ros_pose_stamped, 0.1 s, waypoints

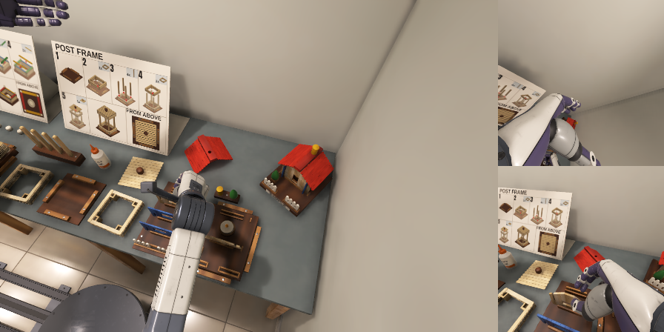R 528 -190 115, -13 53 -84, 97 24 0, 19, tips 16 30 125, 23 63 125, 7 64 126, -9 40 66, -21 39 59. L 547 37 542, 18 -98 1, -93 -17 33, 96, tips 15 12 123, 21 -106 124, 4 -106 125, -13 -107 122, -28 -104 102. Base. Camera 328 -521 766, 49 26 -83, 51 -86 3
right_pose: {position: {x: 0.5278, y: -0.1898, z: 0.1153}, orientation: {x: -0.591, y: -0.755, z: -0.176, w: 0.224}}
right_gripper: {position: 0.0188}
right_thumb: {thumb_x: 0.0156, thumb_y: 0.0298, thumb_z: 0.1245}
right_index: {index_x: 0.0232, index_y: 0.0634, index_z: 0.1253}
right_middle: {middle_x: 0.0066, middle_y: 0.0637, middle_z: 0.1256}
right_ring: {ring_x: -0.0094, ring_y: 0.0404, ring_z: 0.0657}
right_little: {little_x: -0.0209, little_y: 0.0393, little_z: 0.0591}
left_pose: {position: {x: 0.5468, y: 0.0368, z: 0.5423}, orientation: {x: 0.608, y: -0.351, z: 0.463, w: 0.541}}
left_gripper: {position: 0.0960}
left_thumb: {thumb_x: 0.0150, thumb_y: 0.0120, thumb_z: 0.1231}
left_index: {index_x: 0.0211, index_y: -0.1056, index_z: 0.1242}
left_middle: {middle_x: 0.0040, middle_y: -0.1062, middle_z: 0.1253}
left_ring: {ring_x: -0.0126, ring_y: -0.1069, ring_z: 0.1215}
left_little: {little_x: -0.0281, little_y: -0.1044, little_z: 0.1022}
base: {forward: 0.0000, left: 0.0000, turn_left: 0.000}

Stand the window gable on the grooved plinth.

right_pose: {position: {x: 0.5261, y: -0.1887, z: 0.1013}, orientation: {x: -0.591, y: -0.755, z: -0.176, w: 0.224}}
right_gripper: {position: 0.0193}
right_index: {index_x: 0.0233, index_y: 0.0640, index_z: 0.1254}
right_middle: {middle_x: 0.0066, middle_y: 0.0643, middle_z: 0.1257}
right_ring: {ring_x: -0.0094, ring_y: 0.0405, ring_z: 0.0649}
right_little: {little_x: -0.0215, little_y: 0.0394, little_z: 0.0576}
left_pose: {position: {x: 0.5467, y: 0.0367, z: 0.5423}, orientation: {x: 0.608, y: -0.351, z: 0.463, w: 0.541}}
base: {forward: 0.0001, left: -0.0005, turn_left: 0.000}
